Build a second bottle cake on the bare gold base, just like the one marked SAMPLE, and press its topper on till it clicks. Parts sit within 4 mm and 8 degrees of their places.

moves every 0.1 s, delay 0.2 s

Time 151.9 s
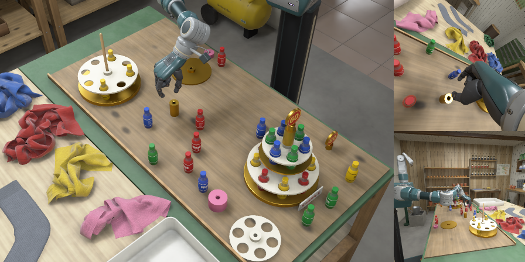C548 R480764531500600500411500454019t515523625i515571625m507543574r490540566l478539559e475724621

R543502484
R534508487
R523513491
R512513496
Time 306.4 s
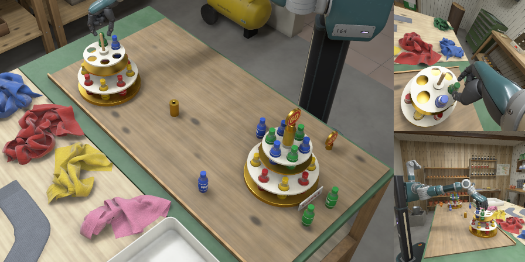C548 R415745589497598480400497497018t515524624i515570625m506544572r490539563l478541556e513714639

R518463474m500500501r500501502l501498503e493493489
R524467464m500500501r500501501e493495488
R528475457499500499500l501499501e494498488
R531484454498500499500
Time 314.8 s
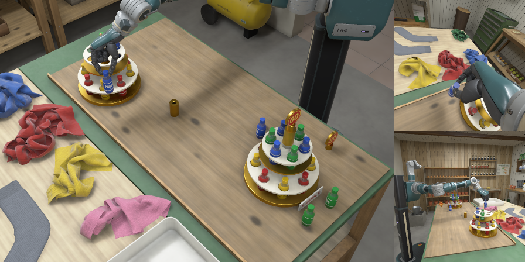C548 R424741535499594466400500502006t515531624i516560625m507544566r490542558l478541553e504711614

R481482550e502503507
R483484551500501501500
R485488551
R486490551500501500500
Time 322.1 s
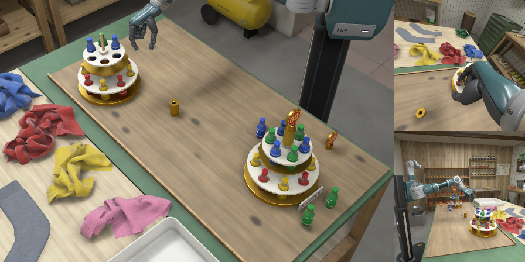C548 R459740557503594465401498488019t515523624i515570625m507543574r490540566l478539559e520714649

R549510474500496499500
R546514476500496499500e495499494
R536519482e495502493
R525521488500499499500
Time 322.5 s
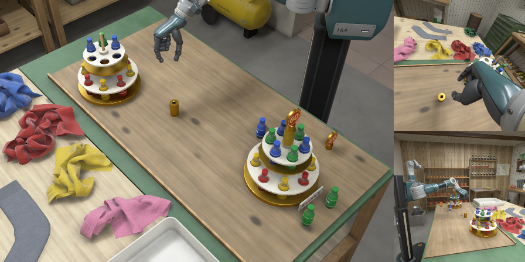C548 R480744546505594465402499483019t515523624i515570625m507543574r490540566l478539559e519713648

R514519493
R506514497
R502507499
hold
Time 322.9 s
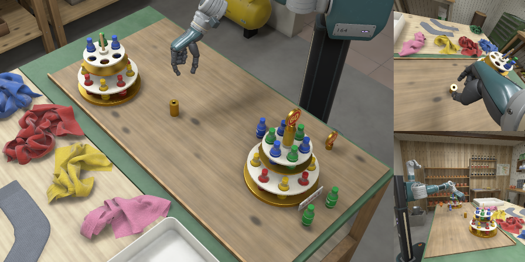C548 R489752542506594465402500481019t515523624i515570625m507543574r490540566l478539559e518713646

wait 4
R500500500
hold
hold
hold
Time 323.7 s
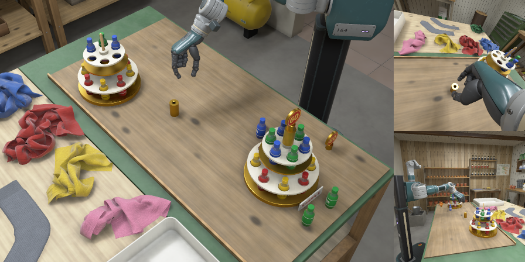C548 R489753542507594465402500481019t515523624i515570625m507543574r490540566l478539559e518713646

B500501497
B502504488
B505508474
B508513459
B510518447
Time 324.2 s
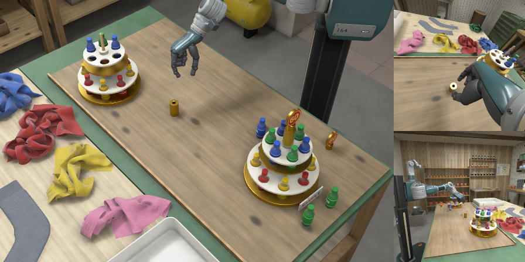C548 R488753546506594465401500485019t515523624i515570625m507543574r490540566l478539559e521713649

B511521437
B513523429
B514524424
B515524423
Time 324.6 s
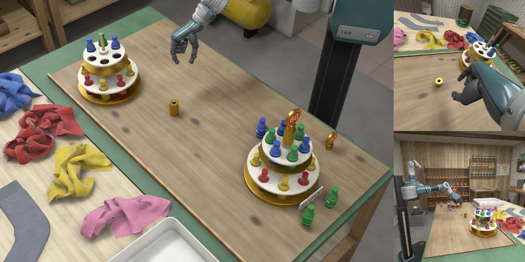C548 R487753566499594465400500502019t515523624i515570625m507543574r490540566l478539559e537713662

B514524425
B513522430
B512520438
B510517448
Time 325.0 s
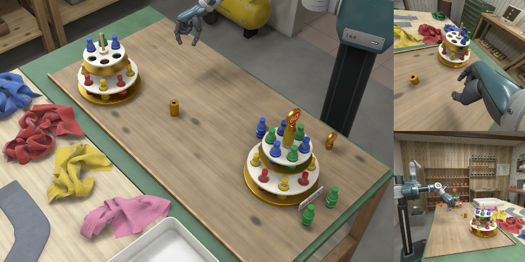C548 R491753590492594466403500524019t515523624i515570625m507543574r490540566l478539559e561713673

B507513460
B505508473
B502503488
hold
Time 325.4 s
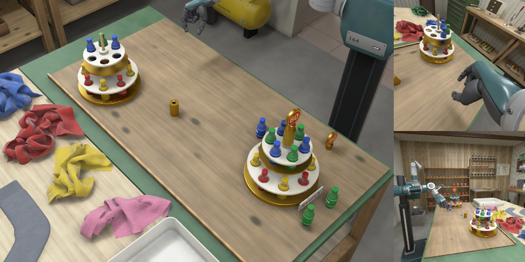C548 R495753604487594467407500536019t515523624i515570625m507543574r490540566l478539559e575713677

hold
R501499499
hold
hold
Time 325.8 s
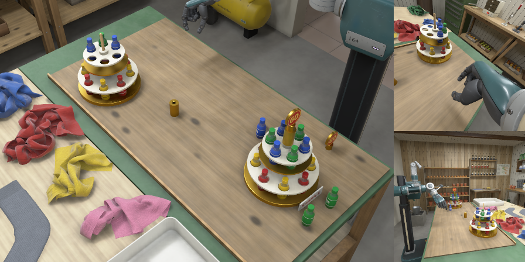C548 R495753605487594467407500536019t515523624i515570625m507543574r490540566l478539559e575713678

hold
hold
R502494498
R504488494
R510481485
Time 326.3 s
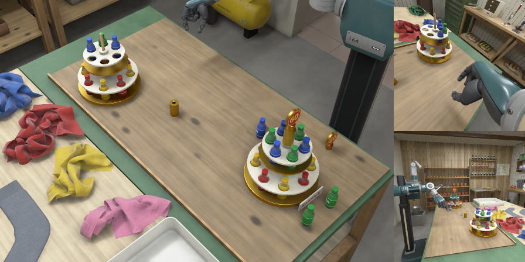C548 R495753604487594467407500536019t515523624i515570625m507543574r490540566l478539559e575713678

R515477475
R521476464e475501489
R526477457500499500500e468502484
R528479454500498500500e463501479
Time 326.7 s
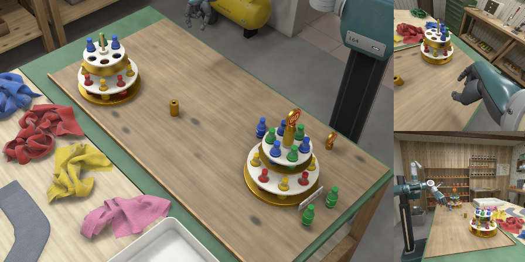C548 R499745597487594467407500536019t515523624i515570625m507543574r490540566l478539559e568712675

R528481454500497500500e461499475
R528483453500496499500e457499468
R529484453500496499500e455500461
R529484453500496500500
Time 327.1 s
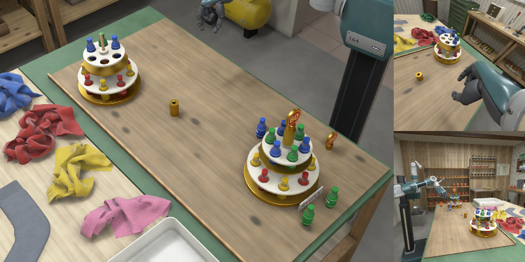C548 R511736579488594467406499533019t515523624i515570625m507543574r490540566l478539559e552712663

R529485453500496500500
R528486455500496500500
R527488458500496499500
R526488460500496499500e478482451
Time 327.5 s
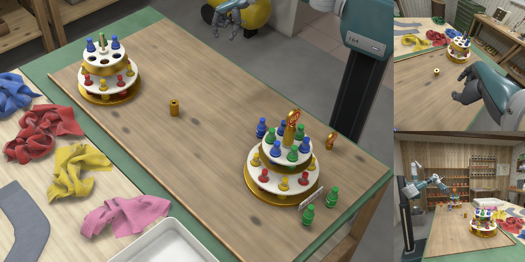C548 R523730559490594466404500528019t515523624i515570625m507543574r490540566l478539559e533712641

R525488462500497500500e485471457
R525487463500497501500e491465459
R528488459500496500500e493468454
R529486455500495499500e497466452
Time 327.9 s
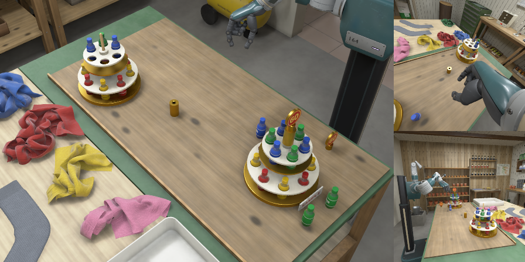C548 R533725543491594466403500524019t515523624i515570625m507543574r490540566l478539559e525701620

R530485453500495499500e504460453
R530484454500495500500e512454457
R530483455500495500500e518452461
R530482456500495500500e524452465
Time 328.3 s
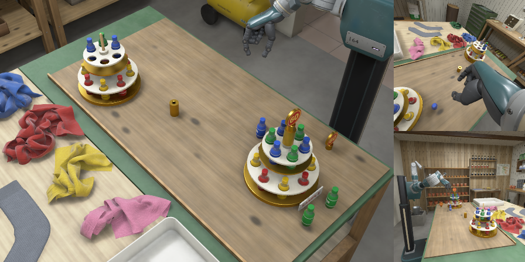C548 R545719524494594466402500517019t515523624i515570625m507543574r490540566l478539559e527684599

R529481456500495500500e529454467
R529482455499495500500e529464465
R530488454499496500500e524479460
R530497453500496500500e520491455
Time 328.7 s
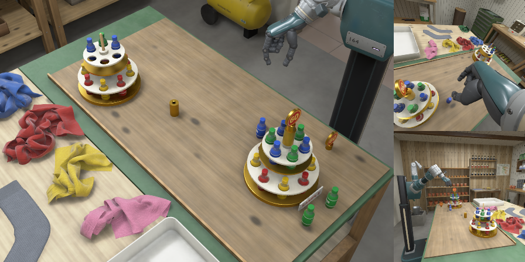C548 R556713508496594466401500511019t515523624i515570625m507543574r490540566l478539559e536669588

R530503453500495500500e520497454
R530507453499495500500e521500456
R531511454499495500500
R530515455499495500500
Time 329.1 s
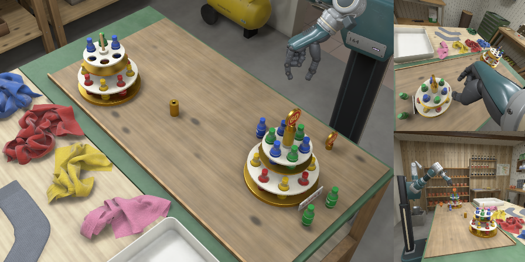C548 R568711488498594466400500505019t515523624i515570625m507543574r490540566l478539559e546662569

R529520457500495500500
R527525459500496500500
R525530461499496500500e518522462
R523535464499496500500e516527464
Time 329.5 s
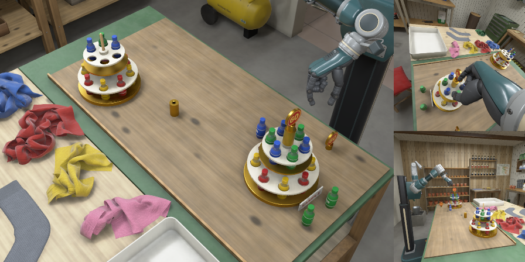C548 R582718467501594467400500498019t515523624i515570625m507543574r490540566l478539559e559667547

R520541469499496500500
R517546474499497500500e510536471
R514549479499497500500e501551473
R511551483499497500500e496560477
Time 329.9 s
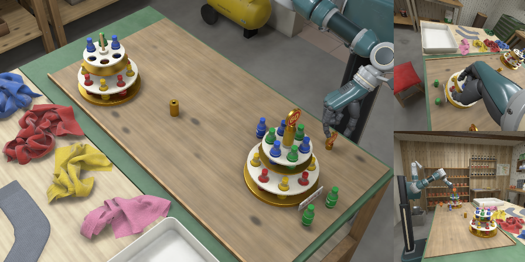C548 R590731454503594467400500493019t515523624i515570625m507543574r490540566l478539559e564675536

R507552488499497500500e495562483
R505549493e496559489
R504542497500499500500e497554494
R502533499e499543497
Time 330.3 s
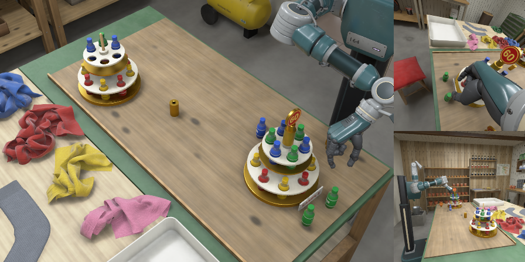C548 R595755445504594466401500488019t515523624i515570625m507543574r490540566l478539559e564703526

R501523500e499525499
R501513500e501512500
R501504500
hold
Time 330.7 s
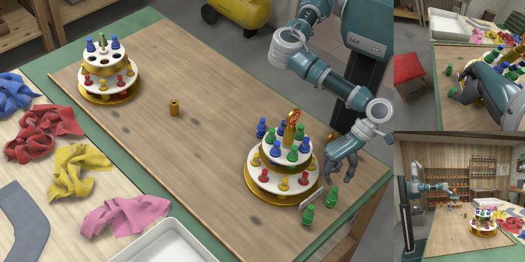C548 R595768445504594467401500488019t515523624i515570625m507543574r490540566l478539559e564715525

hold
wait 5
R501499502
hold
hold
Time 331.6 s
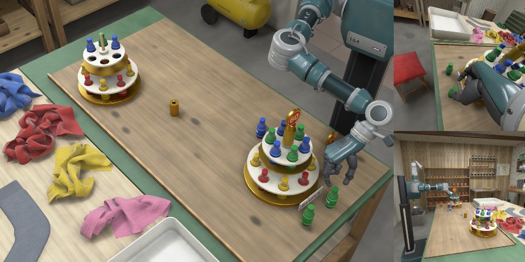C548 R595769445504594466401500488019t515523624i515570625m507543574r490540566l478539559e564716525

hold
R501503501
R501506501
R501510501
R501512501t500503500i500497500e500515501
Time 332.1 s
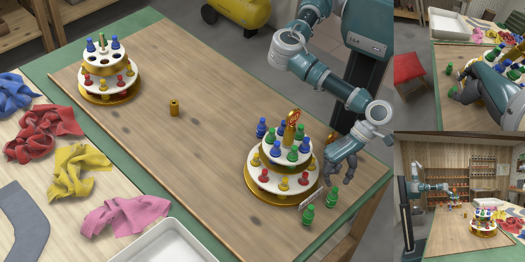C548 R595770445504594467401500488019t515523624i515570625m507543574r490540566l478539559e564716525

R501512501t500505500i500495500
R500511501i500495500
R500508500t500504500i500495500
R501505500t500504500i500495500
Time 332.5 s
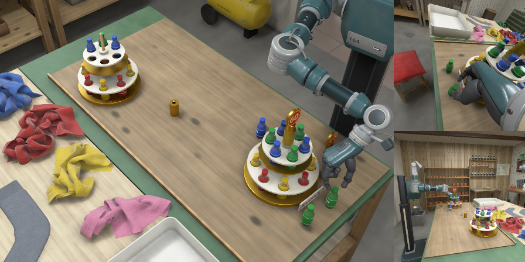C548 R595774445504594467401500488014t515527624i515567626m507543574r490540566l478539559e564721525

R501502501t500504500i501495500
Rt500504500i501494500
R501500501t500504500i500498500
Rt500503499i500496499
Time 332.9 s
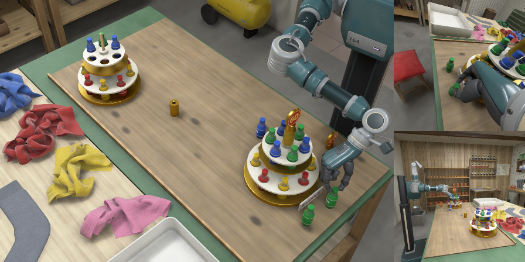C548 R595776445504594466401500488007t515531624i516562626m507544574r490540566l478539559e564721525

Rt500506498i501493497m500500497r500500497l501500497
Rt500505498
R501499501t500508498i501492498m500500497r500500497
R501494501m500500497r500500497l500500498
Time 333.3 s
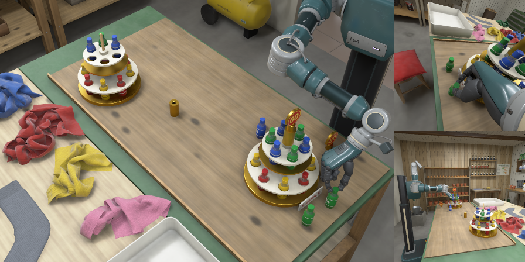C548 R595776445504594466401500488006t515531624i516560625m507544572r490540564l479539557e564721525

R500486501m500500497l500500498
R500473503m500500497r500500497l500500498
R499462506
R499453510m500500497r500501498l500501498
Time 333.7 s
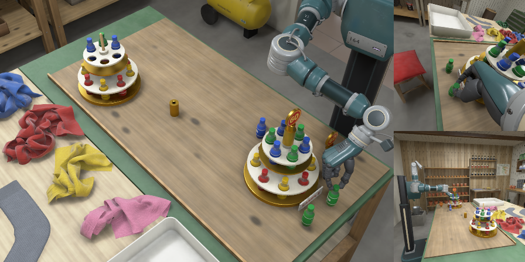C548 R595771446504594466401500488005t515532624i516560626m507544568r490540560l479539555e563718526

R497448514500501500500
R496447518500502500500e492460509
R495449522500504500500r499501499e494447513
R493451526500505501500e495440519
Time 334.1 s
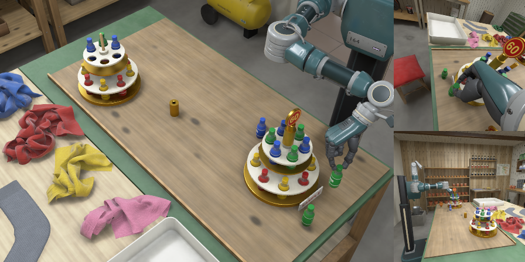C548 R594750451504594466401500489005t515532624i516560626m507544565r490541559l478540553e559705528

R491453530500505500500e496440524
R488457534501506500500e495444530
R485460538501506500500e494450534
R480466540501506500500e489461538
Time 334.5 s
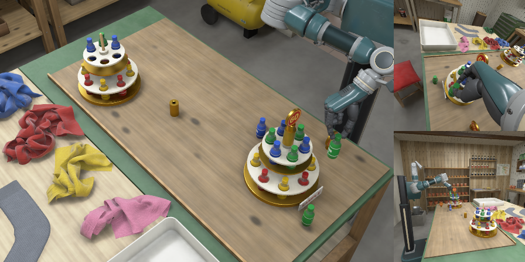C548 R590731463501594465400500497005t515532624i516560626m507544565r490541558l478541553e557681538

R475472540500506500500e487468541
R468480538500507500500e485476543
R462487536501507500500e480487542
R457496533501507500500
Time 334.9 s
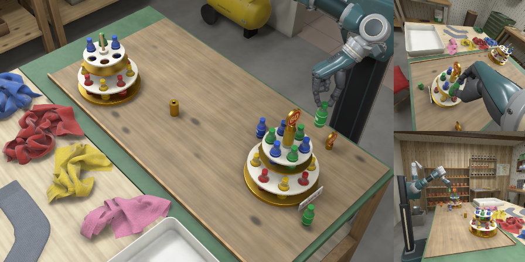C548 R579719479498594465400500506005t515532624i516560626m507544565r490541558l478541553e551666556

R454502529501507500500
R453506526501507500500
R453507524500507501500
R453508524500507501500
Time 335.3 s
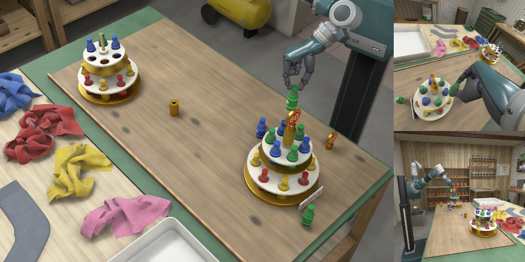C548 R559719492495594466401501515005t515532624i516560626m507544565r490541558l478541553e541668571

R453508525500508501500e484512534
R453507526500508500500
R453506526500507500500
R453505526500507501500t502507499r500501500
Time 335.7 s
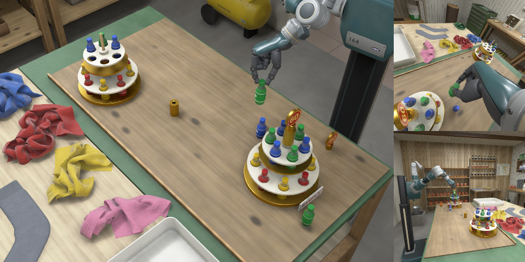C548 R538722502492594467403500526005t515532624i516560626m507544565r490541558l478541553e533674586

R454505527500508501500
R455503528500508501500
R455502529500507500500e496512531
R455501530500507500500
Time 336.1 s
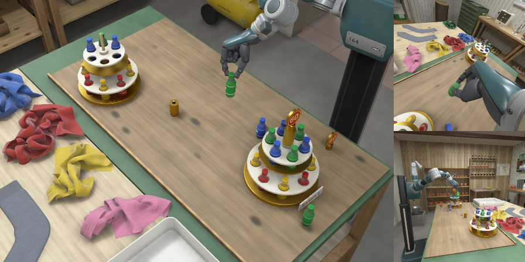C548 R518725513488594468407500536005t516532625i516560626m507544565r490542558l478541553e529681599

R455501531500507501500
R455501531500507501500
R455500531500507501500
R456500531501507501500
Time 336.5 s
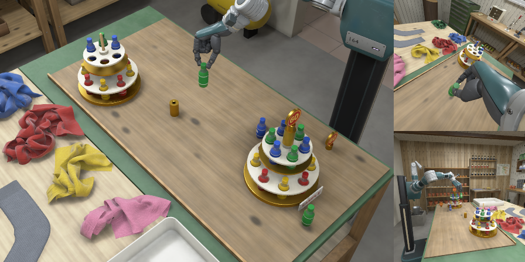C548 R498726525485594469411501545005t516532625i516560626m507544565r490542558l478541553e527686611

R457500531501507501500t500508498i501493498
R457500531500507501500
R456500532499507501500
R456500533500507500500
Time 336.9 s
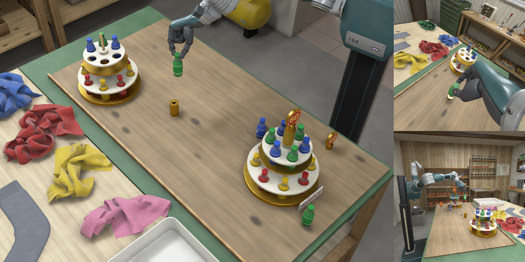C548 R478726538482594471415500553005t516532625i516560626m507544565r490542558l478541553e527692619

R457500532500506500500
R457501532500506501500
R457502532500506501500
R457502533500506501500e500501500
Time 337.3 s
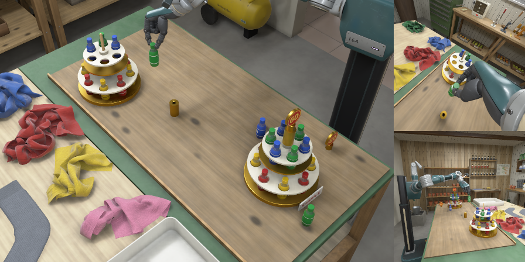C548 R461727550480594472420501560005t516532625i516560626m507544565r490542558l478541553e527695622

R458503532500505501500
R459505531500504501500
R462508529500503501500
R469510524
